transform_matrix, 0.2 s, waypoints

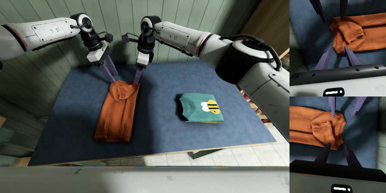R 573 44 51, -3 26 -96, 100 -8 -5, 54. L 583 166 50, -7 -26 -96, -100 7 5, 54. Base. Head 0 54. Camera 143 0 479, 58 0 -81, 0 -100 0
right matrix: 0.088 0.996 -0.026 0.573 0.962 -0.078 0.262 0.044 0.259 -0.048 -0.965 0.051; gripper: 0.054
left matrix: -0.056 -0.996 -0.071 0.583 -0.964 0.072 -0.255 0.166 0.259 0.054 -0.964 0.050; gripper: 0.054
base: 0.000 0.000 0.000
head: -0.002 0.950

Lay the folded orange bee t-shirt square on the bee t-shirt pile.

right matrix: 0.089 0.996 -0.030 0.572 0.964 -0.079 0.253 0.045 0.249 -0.052 -0.967 0.038
left matrix: -0.063 -0.996 -0.068 0.582 -0.966 0.078 -0.246 0.166 0.250 0.050 -0.967 0.038
